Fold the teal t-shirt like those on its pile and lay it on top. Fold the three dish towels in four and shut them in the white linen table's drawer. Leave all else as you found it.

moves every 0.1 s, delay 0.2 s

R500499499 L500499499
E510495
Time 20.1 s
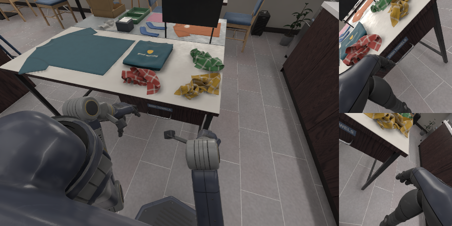C552 R529630308500600500547500588096t515488623i521606624m504606625r487607622l472604602e526629226 L457626334500600500453500412096t515512623i521394624m504394625r487393622l472396602e450634265 E528551

E535484
E568470
E596457
E609451
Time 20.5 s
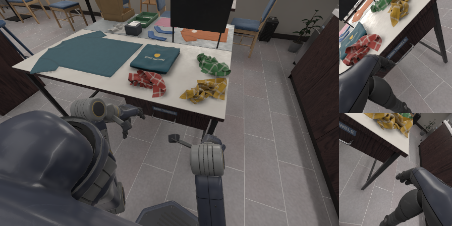C551 R532630306500600500551500586096t515488623i521606624m504606625r487607622l472604602e526629225 L462626336500600500449500414096t515512623i521394624m504394625r487393622l472396602e452634267 E531550

E603454
E579465
hold
R500500498
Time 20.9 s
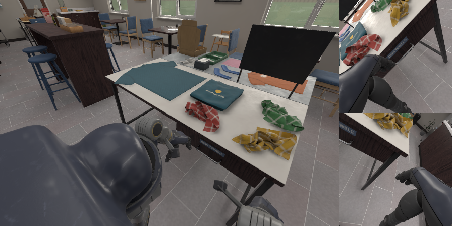C539 R564634280500600500585500553096t515488623i521606624m504606625r487607622l472604602e521634211 L515631339500600500415500448096t515512623i521394624m504394625r487393622l472396602e475639283 E559538

hold
hold
hold
hold
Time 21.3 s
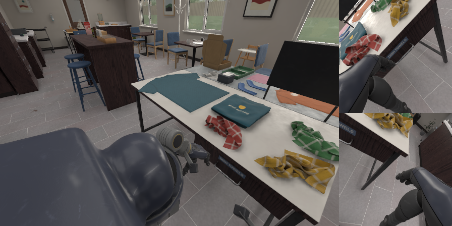C536 R569636272500600500590500543096t515488623i521606624m504606625r487607622l472604602e519635208 L527632336500600500410500457096t515512623i521394624m504394625r487393622l472396602e481640286 E565535

hold
R499498499 L500498498
R499494499e500494500 L500494498e501494499
R500487499e500487499 L499486499e501487498
R500480499e500481500 L499479499e500481500
R499475499e499478503 L500475499e497478506
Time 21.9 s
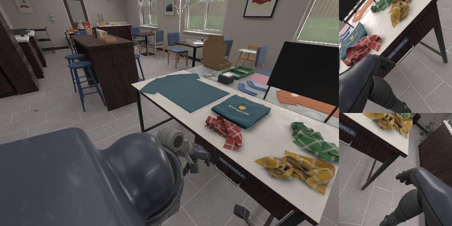C536 R569635272500600500590500543096t515488623i521606624m504606625r487607622l472604602e519636208 L527632336500600500410500457096t515512623i521394624m504394625r487393622l472396602e481641286 E565535

R499473499e499477504 L500474499e496478507
R500476499e500478502 L500476499e498478504
R500479499e500479500 L500479499e500479499
R499480499e500480499 L499479498e501480498
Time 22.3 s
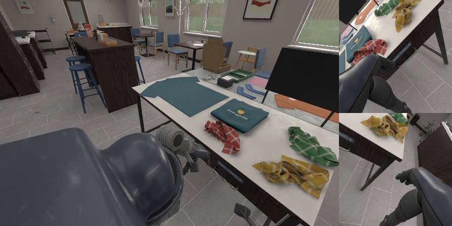C536 R569634272500600500590500543096t515488623i521606624m504606625r487607622l472604602e518635210 L527630336500600500410500457096t515512623i521394624m504394625r487393622l472396602e480641288 E565535

R499480498e500480499 L499479498e501480499
R500480498e500480499 L499479499e500480499
R500480499e500480499 L500480499e501480498
R499483499e501481496 L500483499e503481493
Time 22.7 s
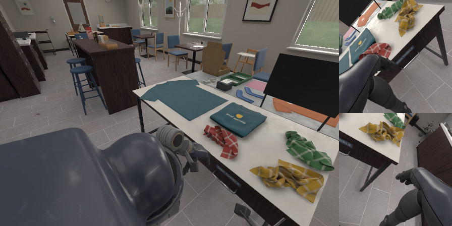C536 R569634272500600500590500543096t515488623i521606624m504606625r487607622l472604602e518635210 L527630336500600500410500457096t515512623i521394624m504394625r487393622l472396602e480641288 E565535

R499490498e501487495 L500490498e504486491
hold
hold
L499499499
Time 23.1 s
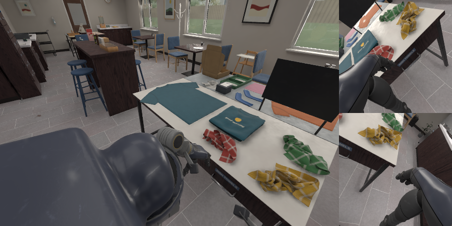C536 R569636272500600500590500543096t515488623i521606624m504606625r487607622l472604602e519635208 L528632336500600500410500457096t515512623i521394624m504394625r487393622l472396602e481640285 E565535

hold
hold
E495501
R500499499 E476505
E445511
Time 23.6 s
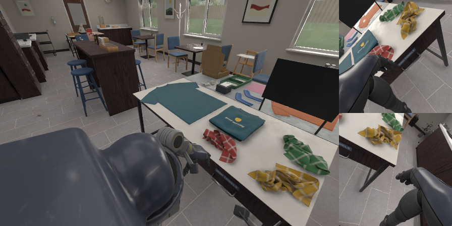C536 R569636272500600500590500543096t515488623i521606624m504606625r487607622l472604602e519635208 L527632336500600500410500457096t515512623i521394624m504394625r487393622l472396602e481640285 E565535

E412517
E384523
E365527
E357529
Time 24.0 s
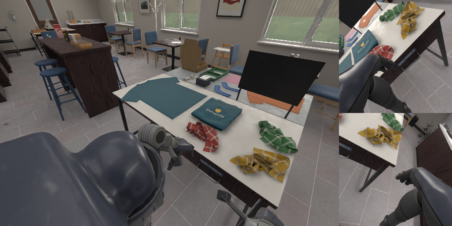C538 R560635285500600500580500560096t515488623i521606624m504606625r487607622l472604602e522634213 L506631340500600500420500441096t515512623i521394624m504394625r487393622l472396602e470639281 E554537

E362528
E379524
E406518
E441511
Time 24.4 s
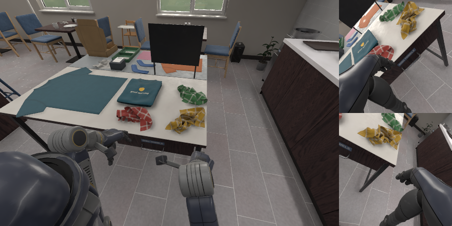C545 R516632310500600500532500595096t515488623i521606624m504606625r487607622l472604602e526631228 L441629324500600500467500406096t515512623i521394624m504394625r487393622l472396602e445636256 E519544

hold
hold
hold
hold
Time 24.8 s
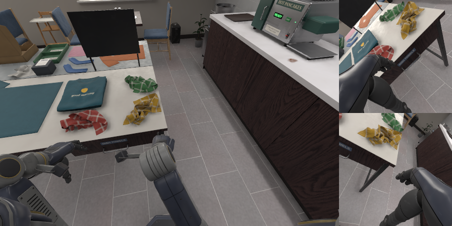C549 R489631311500600500500500600096t515488623i521606624m504606625r487607622l472604602e525630238 L414627301500600500499500400096t515512623i521394624m504394625r487393622l472396602e440635237 E501548

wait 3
B500502500
B500505501
L500499499 B500510502
B501515502
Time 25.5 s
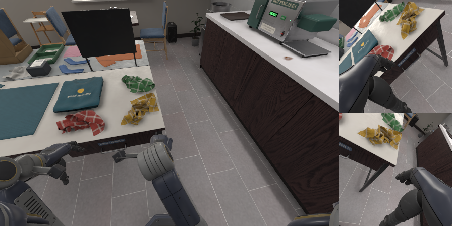C549 R488631311500600500499500600096t515488623i521606624m504606625r487607622l472604602e525630238 L413627300500600500501500400096t515512623i521394624m504394625r487393622l472396602e439635236 E500548

B501520503
B501524503
B501528504
B502532505
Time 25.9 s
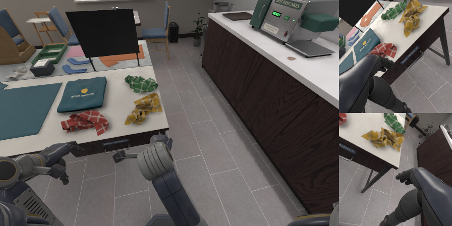C549 R488631311500600500499500600096t515488623i521606624m504606625r487607622l472604602e524630238 L413627300500600500501500400096t515512623i521394624m504394625r487393622l472396602e439635236 E500548

B502537506
B501541506
B501544506
B502547506
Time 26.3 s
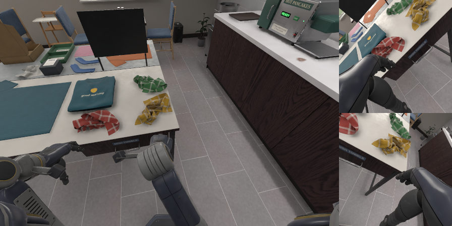C549 R488631311500600500499500600096t515488623i521606624m504606625r487607622l472604602e524630238 L413627300500600500501500400096t515512623i521394624m504394625r487393622l472396602e438635236 E500548

B502550507
B502553508
B502556508
B502559509
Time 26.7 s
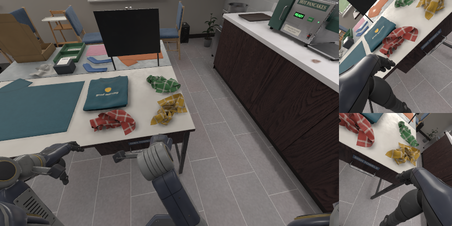C549 R488631311500600500499500600096t515488623i521606624m504606625r487607622l472604602e525630238 L413627300500600500501500400096t515512623i521394624m504394625r487393622l472396602e439635236 E500548

B502561509
B502563509
B502564509
B503566510
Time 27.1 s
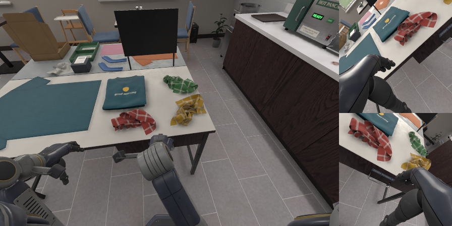C549 R488631311500600500499500600096t515488623i521606624m504606625r487607622l472604602e525630238 L413627300500600500501500400096t515512623i521394624m504394625r487393622l472396602e439635236 E500548

B503567510
B502567510
B502567510
B503568510
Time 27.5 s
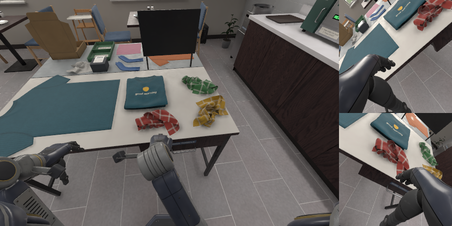C549 R488631311500600500499500600096t515488623i521606624m504606625r487607622l472604602e521630238 L413627300500600500501500400096t515512623i521394624m504394625r487393622l472396602e435635236 E500548

B503568510
B502567509
B502566509
B502565510
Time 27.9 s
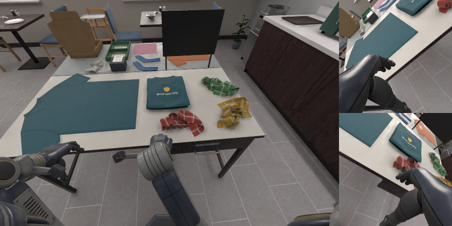C549 R488631311500600500499500600096t515488623i521606624m504606625r487607622l472604602e525630238 L413627300500600500501500400096t515512623i521394624m504394625r487393622l472396602e439635236 E500548

B502564510
B502562509
B502560508
B502557508
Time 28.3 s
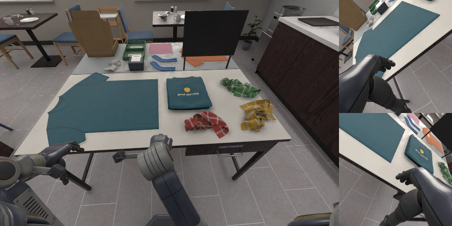C549 R489631311500600500499500600096t515488623i521606624m504606625r487607622l472604602e522630238 L413627300500600500501500400096t515512623i521394624m504394625r487393622l472396602e436635236 E500548

B502554508
B502552508
B502549507
B502545506
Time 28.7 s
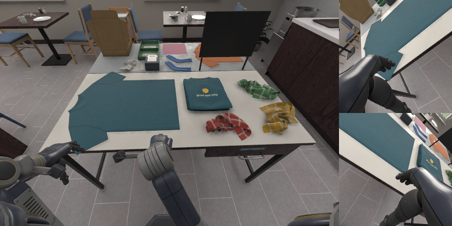C549 R489631311500600500499500600096t515488623i521606624m504606625r487607622l472604602e526630238 L413627300500600500501500400096t515512623i521394624m504394625r487393622l472396602e440635236 E500548

B502542506
B502538506
B501534505
B501530504
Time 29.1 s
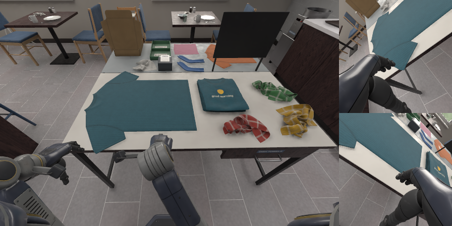C549 R489631311500600500499500600096t515488623i521606624m504606625r487607622l472604602e526630238 L413627300500600500501500400096t515512623i521394624m504394625r487393622l472396602e440635236 E500548

B501526504
B501521503
B501517502
B501512502
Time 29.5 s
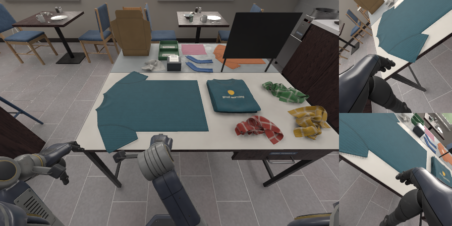C549 R489631311500600500499500600096t515488623i521606624m504606625r487607622l472604602e526630238 L413627300500600500501500400096t515512623i521394624m504394625r487393622l472396602e440635236 E500548

B500508502
hold
hold
hold
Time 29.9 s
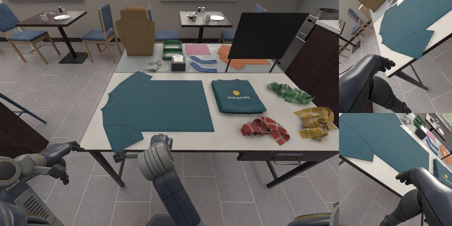C549 R489631311500600500499500600096t515488623i521606624m504606625r487607622l472604602e526630238 L413627300500600500501500400096t515512623i521394624m504394625r487393622l472396602e440635236 E500548

hold
hold
hold
hold
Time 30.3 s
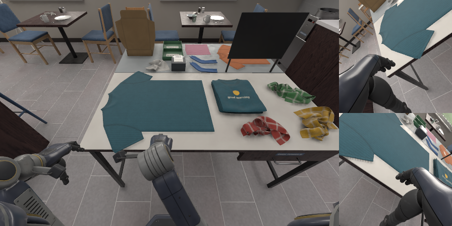C549 R488631311500600500499500600096t515488623i521606624m504606625r487607622l472604602e525630238 L413627300500600500501500400096t515512623i521394624m504394625r487393622l472396602e439635236 E500548

hold
hold
R510500504t500503501i500499500m500499500r500499500l500499500 L505500503t500497501i500501500m500501500r500501500l500501500
R519500509t500509502i500496501m500497500r500496500l500498501 L508501509t500491502i500504501m500503500r500504500l500502501
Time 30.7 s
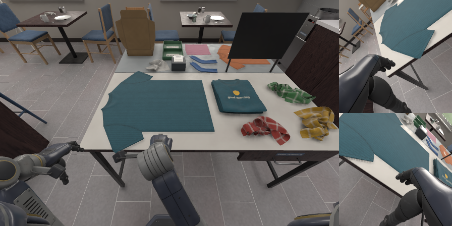C549 R488631311500600500499500600096t515488623i521606624m504606625r487607622l472604602e525630238 L413627300500600500501500400096t515512623i521394624m504394625r487393622l472396602e439635236 E500548

R529501515t500504501i500498501m500498500l500498501 L512503514t500496501i500502501m500502500l500502501
R536502520t500514503i500492502m500493500r500496500l500497502 L515504518t500486503i500508502m500507500r500505500l500503502
R539503522t500499500i500497501m500497500l500500501 L517506519t500501500i500503501m500503500l500500501
R539504522t500505501i500496501m500499500r500496500l500496502 L516507519t500495501i500504501m500501500r500504500l500504502
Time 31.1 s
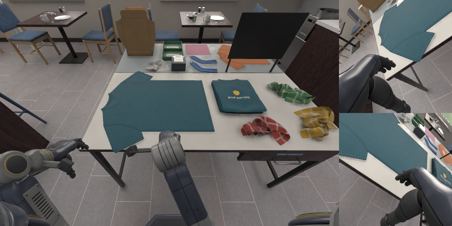C549 R498631317500600500499500600094t515494625i521603625m504604625r488603622l472602603e527631240 L416628305500600500501500400094t515506625i521397625m504396625r488397622l472398603e439635237 E500548

R537505523t500516501i500492502m500497501 L515507519t500485501i500508502m500503501
R535506524t500500499i500498499m500495500r500495500l500496502 L514508519t500500499i500502499m500505500r500504500l500504502
R534507524t500496498e495498510 L513509519t500504498
R533508525501501500500t500492498i500503498m500496500r500495500l500499501 L512509520t500507498i500497498m500504500r500505500l500501501
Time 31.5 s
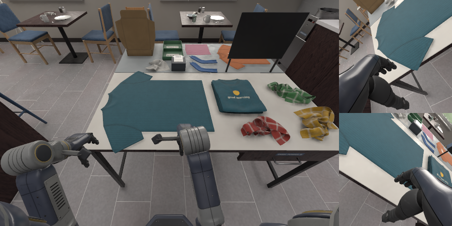C549 R514633327500600499499501600076t515506627i521595627m504599626r488599622l472596607e530632243 L423632314500600499501499400076t515494627i521405627m504401626r488401622l472404607e439635238 E500548

R531508525t500499499i500498499m500496500 L512510520t500500499i500502499m500504500
R531509525t500506501i500496501m500498500r500495500l500497501 L512511519t500494501i500504501m500502500r500505500l500503501
R530509526t501521500i500489501m500494499 L511511519t501480500i500511501m500506499
R529509527t500503500i500496500m500495500r500495500l500495502 L510511519t500497500i500504500m500505500r500505500l500505502
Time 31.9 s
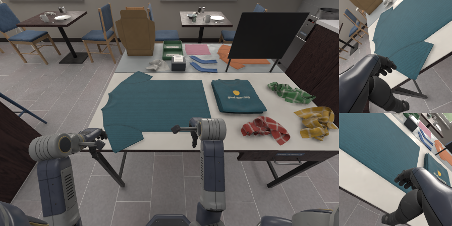C549 R528637339500600500500500600079t515500625i521594625m504594626r488593622l472594607e527631249 L428637323500600499501499400078t515499625i521406625m504406626r488406622l472406607e436634239 E500548

R527511528t500498499i500499499m500495500r500496500 L510513520501501500500t500501499i500501499m500505500r500505500
R526513528t499498499i500499499m500495500r500495500l500494501 L509514520t499502499i500501499m500505500r500505500l500506501
R525515529t500501499i500496500m500495500r500495500 L508515519t500499499i500504500m500505500r500505500
R524517529t500503500i500495500m500495500r500495500l500497500 L508517519t500497500i500505500m500505500r500505500l500503500
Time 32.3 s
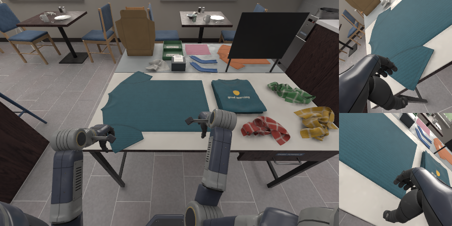C549 R540642351500600500500500600067t515507625i521589626m504588625r488588622l472589609e525628259 L432642332500600500500500400066t515493625i521411626m504412625r488412622l472411609e432634242 E500548

R523518530t500504500i500495500m500495500r500495500l500496500e500489526 L508518520t500496500i500505500m500505500r500505500l500504500
R521519530t500505500i500495500m500495500r500495500l500495500 L507518519t500495500i500505500m500505500r500505500l500505500
R516516525i500495500m500495500r500496500 L505515515i500505500m500505500r500504500
R511512517t500504500i500495500 L504510510i500502500m500501500
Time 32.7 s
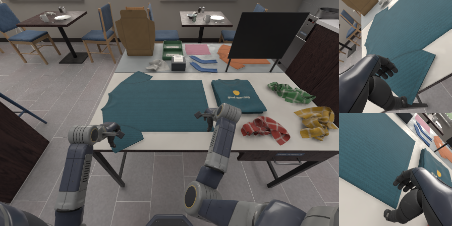C549 R551650365500600500500500600056t515511625i521583625m504582625r488582622l472583610e525624270 L435650341500600500500500400056t515489624i521417625m504418625r488418622l472417610e429633245 E500548

R505505508t501510499i500495499m500497499 L502505504t501487498i500507499m500503499
R502501501t500502500i500499500m500499500 L501501500t500498500i500502500m500501500
Lt500492500i500505500m500503500
Lt499505501i500498501m500500501
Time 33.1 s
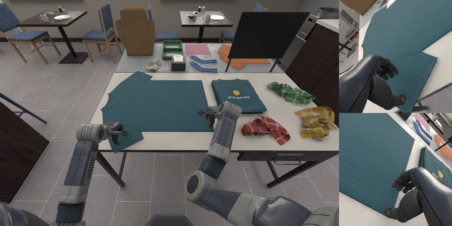C549 R555655371500600500500500600043t515519624i521577625m504577625r488579622l472581609e527621277 L436655345500600500500500400042t516480624i521423625m504422625r488422622l472419609e427632247 E500548

Rm500501500 Li500499500
Rt500499500
hold
R500499498 L501498498
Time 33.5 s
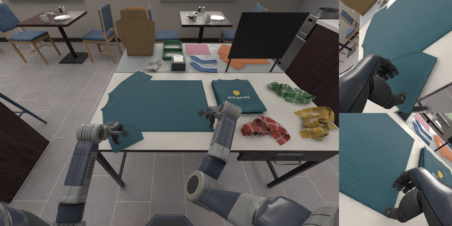C549 R555655372500600500500500600046t515517624i521578625m504578625r488579622l472581609e527621277 L437654345500600500500500400045t515483624i521423626m504423626r488422622l472419609e427632247 E500548

hold
hold
hold
R501502499 L500502499
R500504500 L500504500
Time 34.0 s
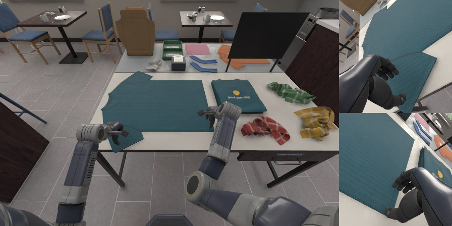C549 R555655371500600500500500600047t515516624i521578625m504578625r488579622l472581609e527621277 L437654345500600500500500400046t515484624i521423625m504423626r488422622l472419609e427632247 E500548

R500507500 L500507500
R501509501 L501509500
R501509501 L501510499
R500509501 L500509499
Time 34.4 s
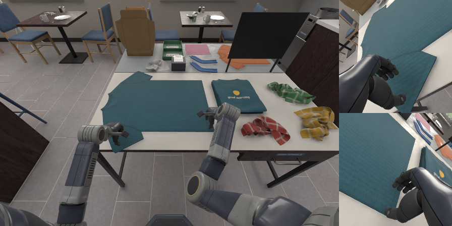C549 R555657372500600500500500600047t515516624i521578625m504578625r488579622l472581609e527621276 L437657345500600500500500400046t515484624i521423625m504423626r488422622l472419609e428633247 E500548

R500507500 L500507500
R500505500 L500505500
hold
hold
